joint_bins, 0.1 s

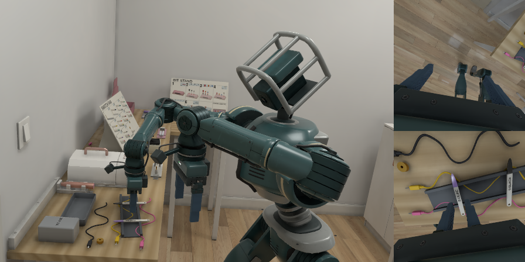R joints 97 40 -107 102 -88 76 -111, 459 -168 68, 0 0 -100, -14 -99 0, 24. L joints 125 53 -104 107 -66 98 -127, 411 239 278, 0 0 -100, 0 -100 0, 110. Torso joints 328. Base. Camera 700 1053 712, -33 -90 -28, -94 32 9

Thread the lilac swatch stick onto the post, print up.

126 127 127 126 127 127 128 55 128 128 128 128 128 128 128 255 128 128 128 128
